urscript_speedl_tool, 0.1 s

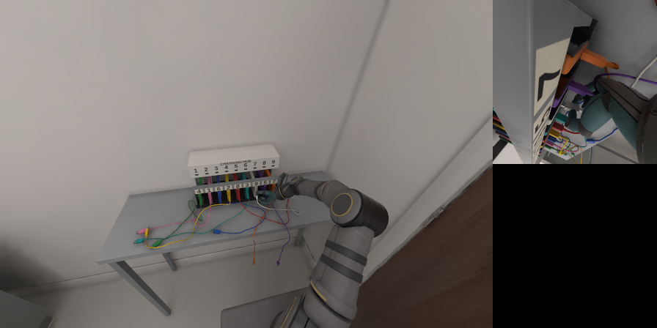R 42 592 548, -97 5 24, 4 100 -7, 3, tips 12 27 90, 16 48 93, 6 37 55. Base. Camera 1503, 0 59 81, 100 0 0

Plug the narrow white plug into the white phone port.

speedl(in_tool([0.000, 0.000, 0.000, 0.00, 0.00, 0.00]), a=5)
rq_move(255)
set_thumb([0.000, 0.010, 0.000])
set_index([0.000, 0.000, 0.000])
set_middle([0.000, 0.000, 0.000])
set_base([0.000, 0.000, 0.00])
